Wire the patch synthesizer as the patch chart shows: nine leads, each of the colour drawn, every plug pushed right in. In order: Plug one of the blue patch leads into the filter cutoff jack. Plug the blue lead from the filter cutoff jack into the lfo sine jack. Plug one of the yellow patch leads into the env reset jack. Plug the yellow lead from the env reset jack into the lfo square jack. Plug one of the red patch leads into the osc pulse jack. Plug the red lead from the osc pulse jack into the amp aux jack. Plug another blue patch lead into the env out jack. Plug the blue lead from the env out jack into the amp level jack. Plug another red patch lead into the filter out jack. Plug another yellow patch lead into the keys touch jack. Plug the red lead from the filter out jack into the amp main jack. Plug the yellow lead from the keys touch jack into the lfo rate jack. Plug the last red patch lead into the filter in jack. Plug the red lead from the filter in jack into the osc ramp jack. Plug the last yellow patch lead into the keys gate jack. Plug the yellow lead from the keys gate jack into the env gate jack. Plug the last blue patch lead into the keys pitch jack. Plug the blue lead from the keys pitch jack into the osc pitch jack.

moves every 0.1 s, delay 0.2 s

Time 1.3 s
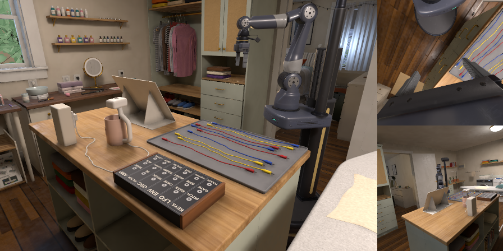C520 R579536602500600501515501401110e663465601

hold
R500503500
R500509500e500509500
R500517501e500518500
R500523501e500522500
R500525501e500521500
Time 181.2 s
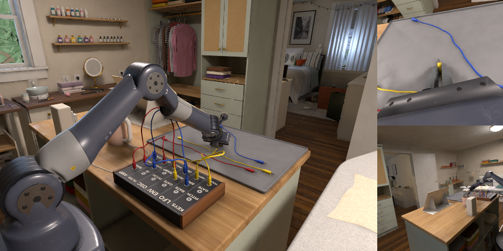C520 R541615496529566569592500462011e474524409

R495464490498495496500
R491451482495488490500
R488445475492483485500
R485445467491480482500
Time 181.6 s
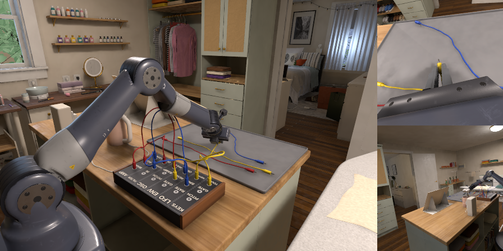C520 R539605493528567569594495467011e470515404

R482447461490479481500
R481449458490479482500
R481451457490480482500
R482451456490480482500
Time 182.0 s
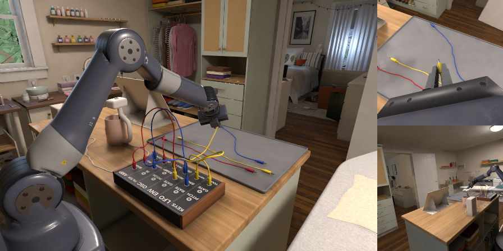C520 R533581479526569568594467498011e458498390

R481451456490479482500
R481452456490479482500
R481452455490479482500
R482452455490479482500
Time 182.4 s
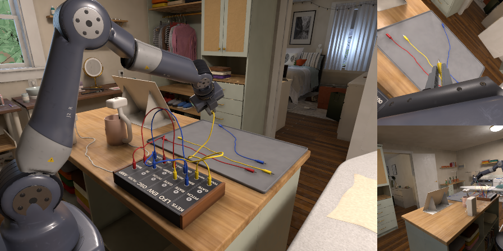C520 R525560461525572565578445531011e443487374

R482454454490479481500
R480461451490478480500
R479473446489477479500
R479496443489477480500
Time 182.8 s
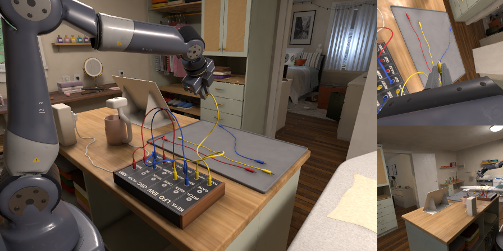C520 R517540441525574562546434560011e427482361

R479515442489477481500
R480528444490479481500
R481533446490480482500
R481535446490481483500
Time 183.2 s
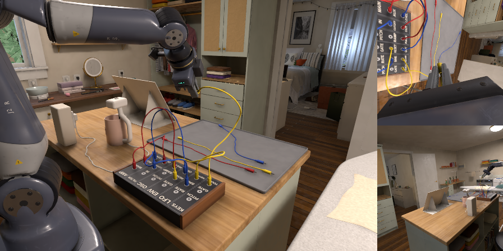C520 R508540417527576560502438578011e411482354

R482535446491481483500
R483534447491481483500
R484534450490481483500
R486536455490482483500
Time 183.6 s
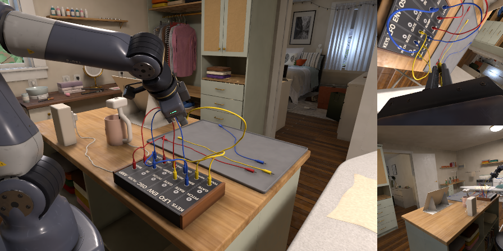C520 R499555393530576558464453580011e401483356

R489540461491482483500
R495546473491482484500
R500551488491482484500
R504555503491483484500
